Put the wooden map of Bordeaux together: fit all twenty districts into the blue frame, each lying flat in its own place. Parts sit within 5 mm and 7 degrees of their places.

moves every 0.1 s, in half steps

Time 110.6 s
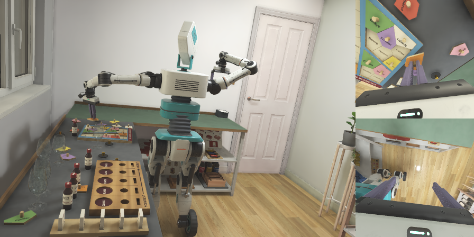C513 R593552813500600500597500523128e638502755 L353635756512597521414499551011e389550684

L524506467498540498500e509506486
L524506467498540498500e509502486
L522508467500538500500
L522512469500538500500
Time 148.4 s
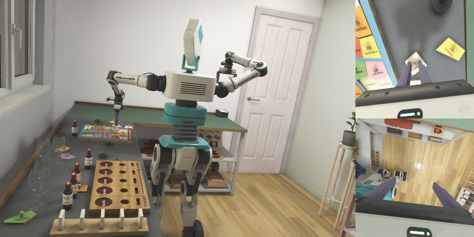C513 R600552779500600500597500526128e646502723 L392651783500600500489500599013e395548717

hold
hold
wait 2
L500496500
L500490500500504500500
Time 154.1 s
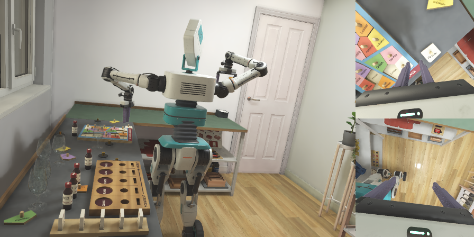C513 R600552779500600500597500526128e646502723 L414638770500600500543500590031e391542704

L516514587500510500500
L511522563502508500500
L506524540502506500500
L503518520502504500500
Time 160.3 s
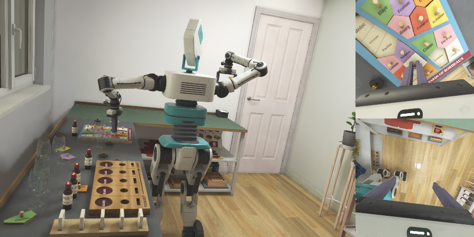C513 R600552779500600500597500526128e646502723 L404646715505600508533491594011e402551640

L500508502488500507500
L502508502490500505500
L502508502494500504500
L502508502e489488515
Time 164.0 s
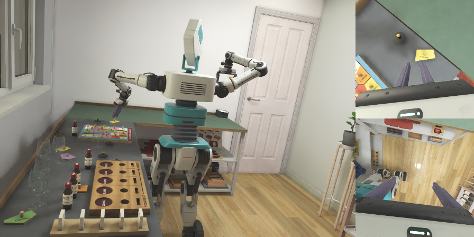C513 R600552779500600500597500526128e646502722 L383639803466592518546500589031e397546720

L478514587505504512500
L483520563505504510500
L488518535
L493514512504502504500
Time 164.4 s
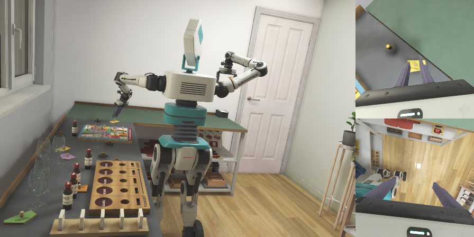C513 R600552779500600500597500526128e646501722 L380642815461590521548500588031e405550732

L498506502
hold
hold
L498512500
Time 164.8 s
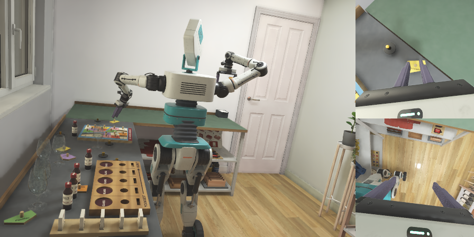C513 R600552779500600500597500526128e646501723 L380643815460589522548500588031e405551732

L498522502
L498530502
L500530502
L500524500
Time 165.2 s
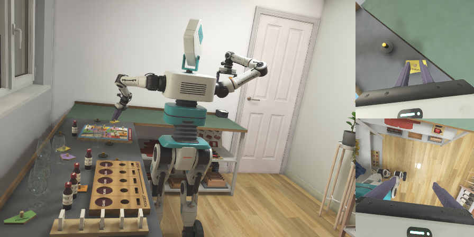C513 R600552779500600500597500526128e646501723 L380649815460589522548500588031e407554733

L500514500
L500508500
hold
L500500500
L500498500500500500469
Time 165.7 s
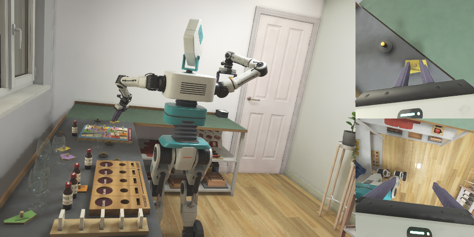C513 R600552779500600500597500526128e646501723 L380651815460589522548500588031e407555734

hold
L500500500
hold
hold
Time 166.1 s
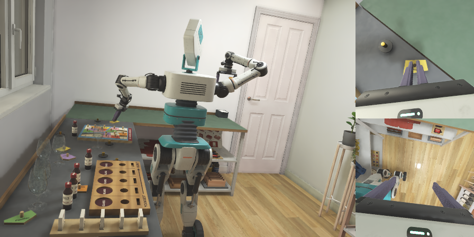C513 R600552779500600500597500526128e646501723 L380650815460589522548500588011e407555734

hold
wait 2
L500496500
L500490500500498500500
L500476500500492500500
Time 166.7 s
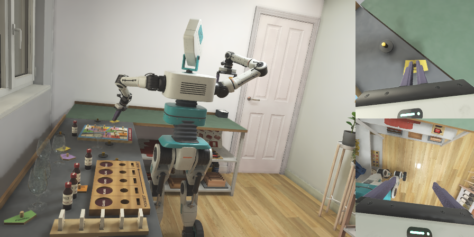C513 R600552779500600500597500526128e646501723 L380649815460589521547500588011e407555734

L500462498500488500500
L499452488500484500500
L497452474500482500500
L493462448500480500500
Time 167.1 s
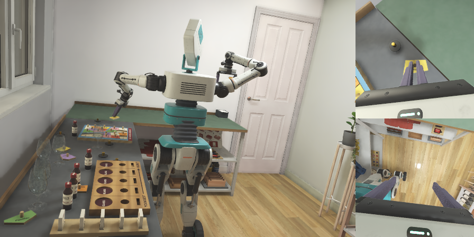C513 R600552779500600500597500526128e646501723 L379639811457589517536500593011e405550732

L492474421498480500500
L491484401498480500500
L489490393500480498500
L490492391500480498500
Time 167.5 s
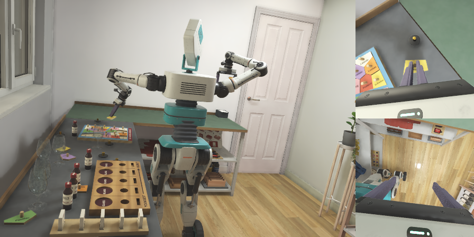C513 R600552779500600500597500526128e646501723 L377635789456589510521499598011e396545717

L490492389498480500500e470486422
L490492389498480500500
L490492391498480500500
L490494389498480500500
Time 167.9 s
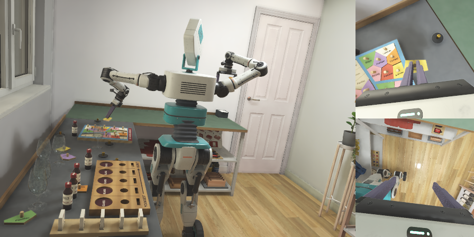C513 R600552779500600500597500525128e646501723 L375634765455589503507500600011e390543699

L490496391498480500500
L490500391498480500500
L490504391498480500500
L490508391500480500500
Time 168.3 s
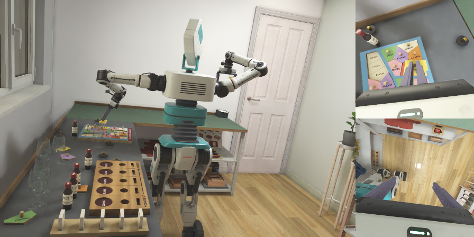C513 R600552779500600500597500526128e646501723 L373634741455589496492500600011e388545678

L490510391500480500500
L490510391498478500500e523516405
L490508389498480500500e529518407
L492508391498480500500e537518402
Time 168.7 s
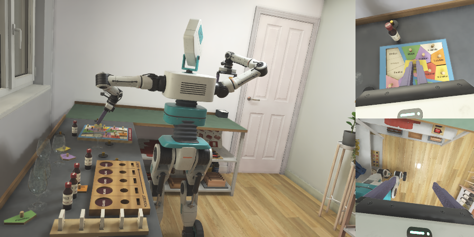C513 R600552779500600500597500526128e646502723 L371636717456589489477500597011e393549657

L491510393500480500500e543512408
L491516403500480500500e540506428
L492520417498480500500e533504446
L495524446498484500500e515500477
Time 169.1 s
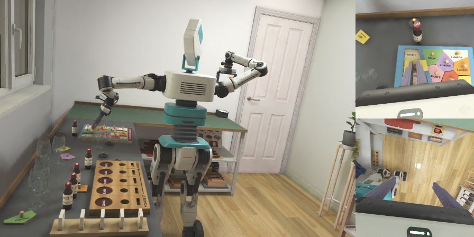C513 R600552779500600500597500526128e646501723 L369639698458589483462500593011e402551640

L497526472500486500500e498490502
L499520488e491486514
L500510498500496500500
hold
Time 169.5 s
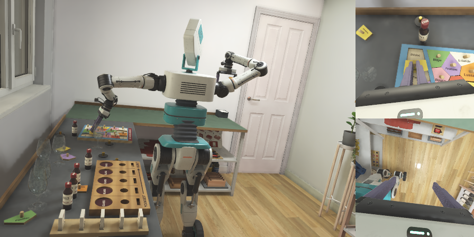C513 R600552779500600500597500526128e646501723 L369643695459589481457500590011e401549641

hold
hold
L504502502
L506504504500498500500
L508506504
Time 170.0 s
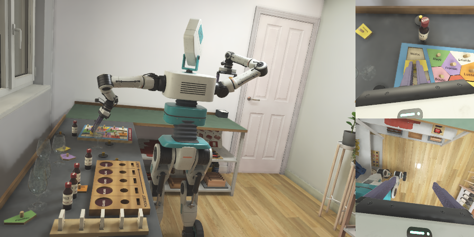C513 R600552779500600500597500526128e646501723 L370644696459589480457500590011e401549642

L508506504500498498500
L506510502
L502512500e491490514
L494510498
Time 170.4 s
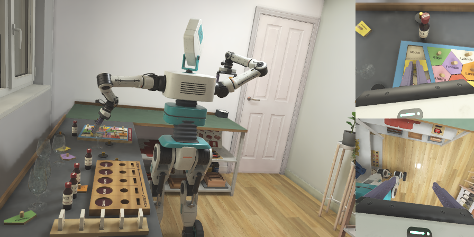C513 R600552779500600500597500525128e646501723 L371646696460589480456500590011e399548644

L490506495
L490502495
L492502498
L496504500
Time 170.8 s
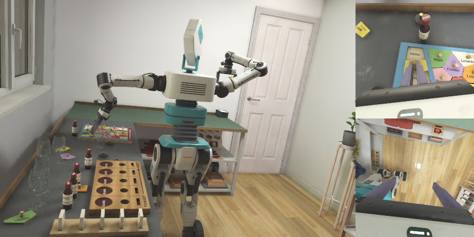C513 R600552779500600500597500526128e646501723 L369647695460590480456500590011e399547644

L498506500500500500520
L500506500
hold
hold
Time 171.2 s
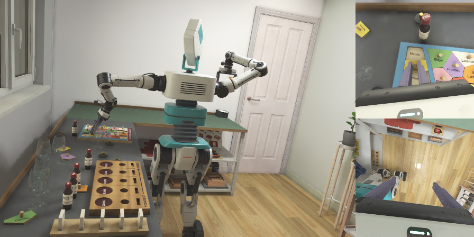C513 R600552779500600500597500525128e646501723 L369647695460590480456500590027e399547645

hold
hold
hold
hold
L500494500500498498500
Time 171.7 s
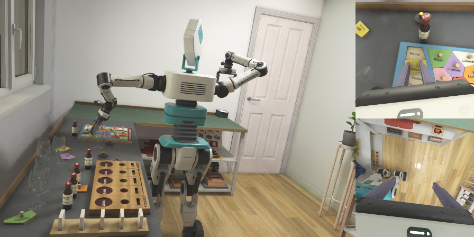C513 R600552779500600500597500526128e646501723 L369647695460590480456501590031e399547645

L500484500502494496500
L498468500507486490500
L496450500509478486500
L488436495511472485500
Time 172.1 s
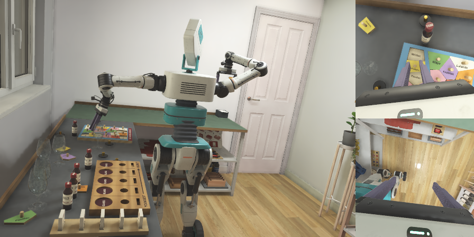C513 R600552779500600500597500526128e646501723 L368639695470593480445500583031e401547641

L480428493513470483500
L476424493513470481500e517514477
L474422495515470481500
L472422495517470483500
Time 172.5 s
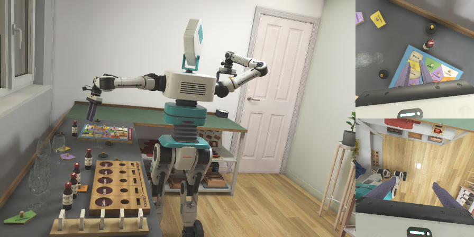C513 R600552779500600500597500526128e646501723 L363622694488598487427500569031e405550636

L470422492517470485500
L472424493517470487500e500506500
L476432493515474489500e498510504
L482452495510482493500e496500506
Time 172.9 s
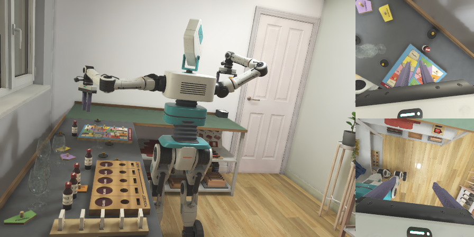C513 R600552779500600500597500526128e646501723 L358606692499600498415500552031e405551636

L490474497506490496500e498492502
L496492500502494500500e500490498
L498498500e498496502
hold
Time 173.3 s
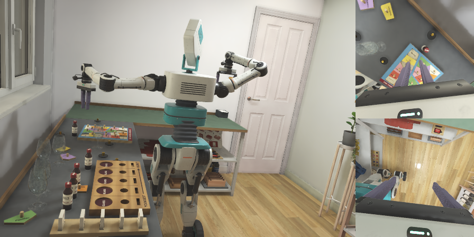C513 R600552779500600500597500526128e646502723 L357604692500600500413500549031e405550636

hold
hold
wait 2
B496500500
B490500500
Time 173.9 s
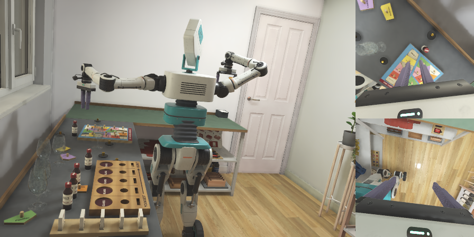C513 R600552779500600500597500526128e646501722 L357604692500600500413500549031e405550635

B485500499
B480500499
B475500499
B470500499
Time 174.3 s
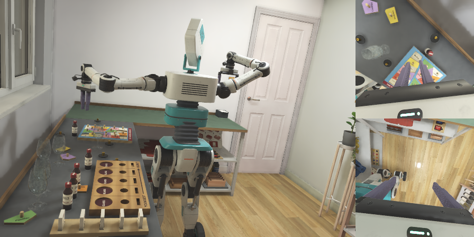C513 R602552771500600500597500525128e649501714 L359604684500600500413500549031e407550628

B466500499
B461500499
B457500498
B453500498
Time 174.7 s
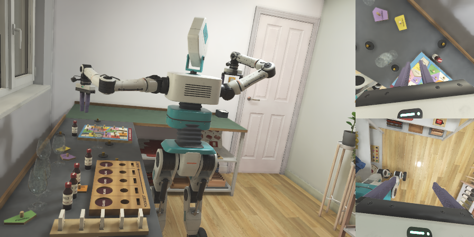C513 R607552754500600500597500525128e653501697 L363604668500600500413500550031e411550612

B449500498
B446500498
B442500498
B439500498
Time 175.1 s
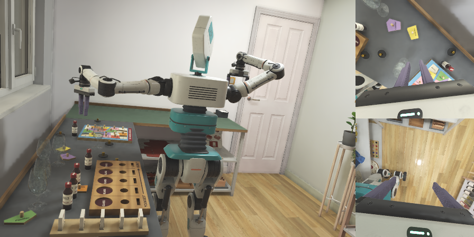C513 R613552730500600500597500524128e659501673 L369604647500600500414500550031e417550590

B436500498
B434500497
B432501497
B430501498
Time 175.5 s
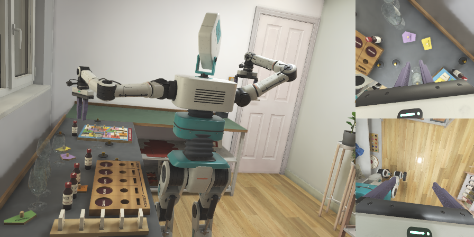C513 R621552702500600500597500523128e666501644 L376604620500600500414500551031e423550563

B429500498
B427500497
B426500497
B426500497
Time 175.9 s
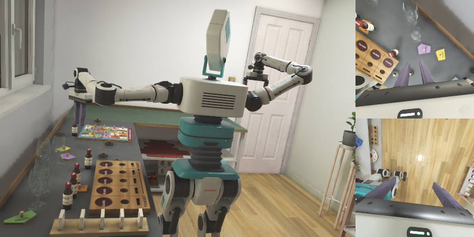C513 R629552670500600500597500523128e674501612 L384604590500600500414500552031e430550532

B426500497
B426500497
B427500498
B428500498
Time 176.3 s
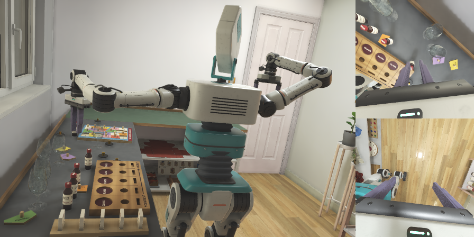C513 R637552637500600500598500522128e681501579 L391604559500600500415500552031e437550502

B429500497
B431501497
B433501498
B435500498
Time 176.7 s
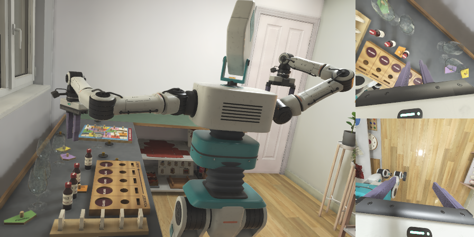C513 R644552607500600500598500521128e688501549 L397604531500600500415500553031e443550473

B437500498
B440500497
B444500498
B448500498
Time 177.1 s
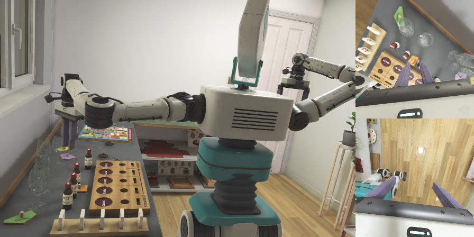C513 R650552580500600500598500520128e694501522 L403604506500600500416500554031e448550448

B451500498
B455500498
B459500499
B463500499
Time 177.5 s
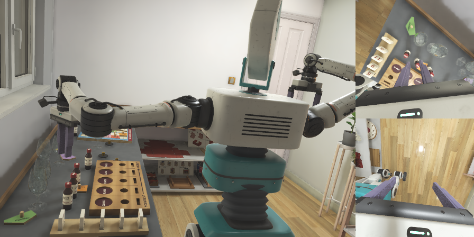C513 R655552560500600500598500520128e698501501 L407604487500600500416500554031e452550429

B468500499
B473500499
B477500499
B482500499
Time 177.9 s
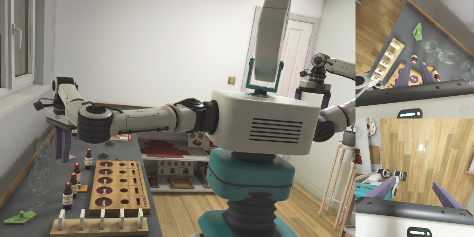C513 R658552548500600500598500520128e701501489 L410604475500600500416500554031e455550417

B487500499
B493500500
hold
hold
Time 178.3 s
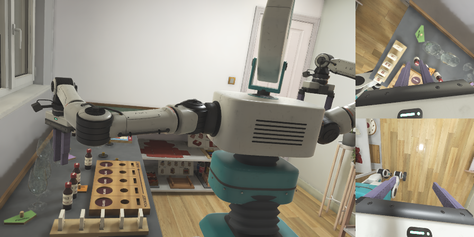C513 R658552544500600500598500520128e701501485 L411604472500600500416500554031e455550413

hold
hold
hold
L498504496502498500500
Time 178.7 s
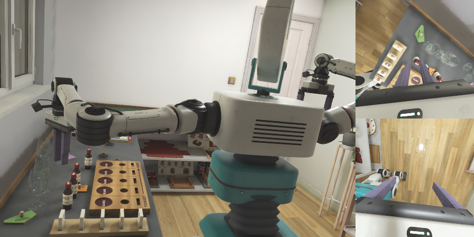C513 R658552544500600500598500520128e701501485 L410604472500600500416500554031e455550413

L497510488504494498500
L493526472508486494500
L488540453512478493500
L485552441516474493500
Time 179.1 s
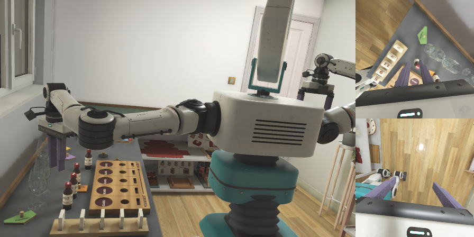C513 R658552544500600500598500520128e701501485 L409609466503600506411500546031e459551409

L481558437518470493500e538530462
L475560445520468493500e531538474
L466560460520468493500e519536489
L451562481520468495500
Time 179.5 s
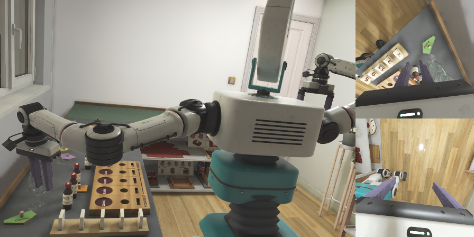C513 R658552544500600500598500520128e701501485 L403622455506597522403500524031e465558403

L440562503520466497500
L433560515520468499500
L435556517520468501500
L447550515518472503500e491538528
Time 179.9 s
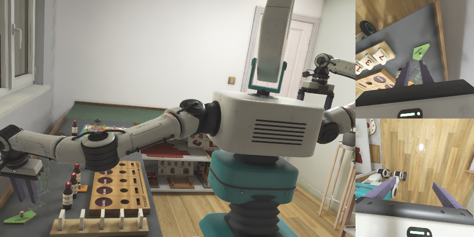C513 R658552544500600500598500520128e701501485 L390636456500592538400501499031e461565409

L463542512514476503500
L480528507510484503500
L492512502506492502500
L498504500
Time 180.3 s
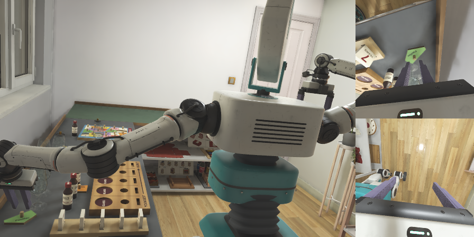C513 R658552544500600500598500520128e701501485 L385642458494589545401500487031e461570412

hold
hold
hold
L500510500
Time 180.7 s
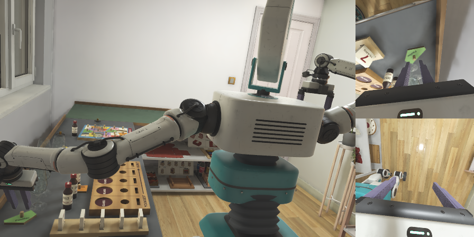C513 R658552544500600500598500520128e701501485 L385643458494589545401500487031e461570412

L500520502
L500528502
L500528502
L500522500
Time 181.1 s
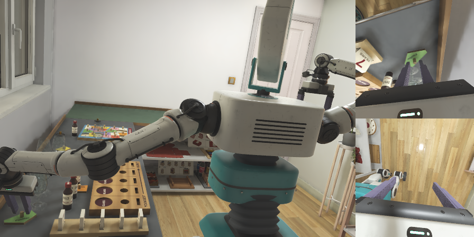C513 R658552544500600500598500520128e701501485 L385648458494589545401500487031e461572414

L500514500
L500508500
hold
hold
L500500500500500500469
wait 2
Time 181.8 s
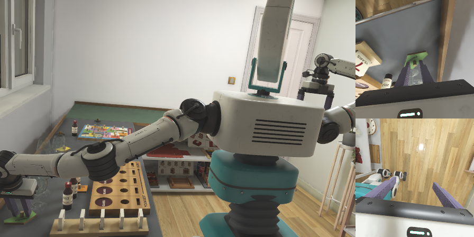C513 R658552544500600500598500520128e701501485 L385650458494589545401500487031e461573414

hold
hold
hold
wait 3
L498498498
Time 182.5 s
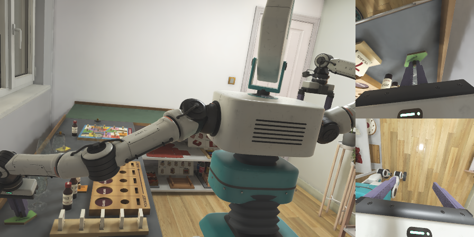C513 R658552544500600500598500520128e701501485 L385650458494589545401500487011e461573414

L498494492
L499490490
L499484488
L501474488
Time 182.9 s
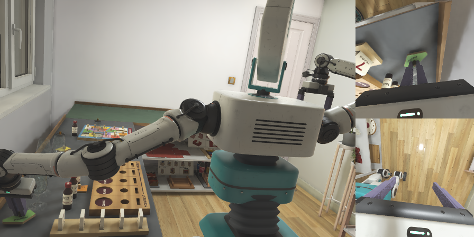C513 R658552544500600500598500520128e701501485 L384648456494589545401500487011e461572413

L503458490
L506446492e509484478
L520440497498498498500e520482469
L536440502496498498500e526480461
